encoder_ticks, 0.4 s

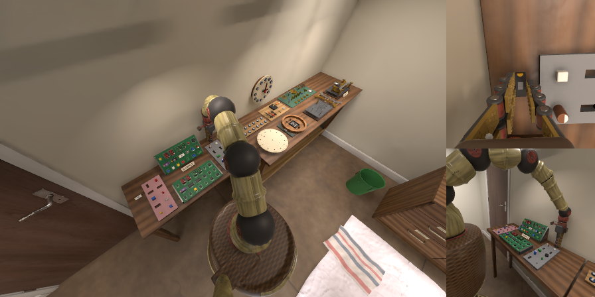R joints 22 48 28 59 0 45 68, 700 -275 33, 0 0 -100, -100 1 0, 16. Torso joints 276. Base. Camera 38 140 959, 45 -38 -81, -64 -77 0
2302,2591,2361,2721,2048,2562,2825,16,276,0,0,2048

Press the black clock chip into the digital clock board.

2302,2492,2388,2805,2049,2549,2641,9,276,0,0,2048
